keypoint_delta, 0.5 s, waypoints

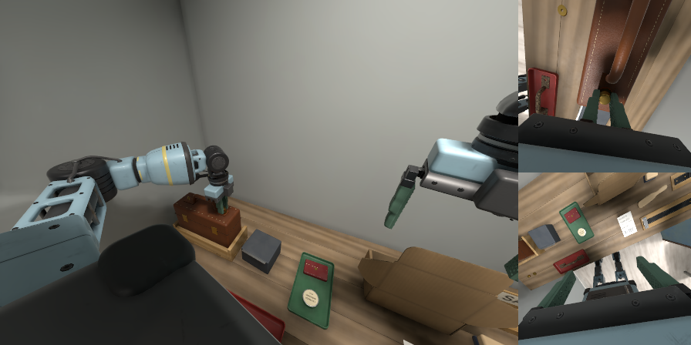R 245 191 148, 0 100 0, 78 0 -62, 110. L -137 452 493, 0 100 0, 38 0 93, 19. Base. Camera 659, 0 51 86, 100 0 0

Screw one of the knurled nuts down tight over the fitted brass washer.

R500500500 L500501501505500464494500535 B500500500
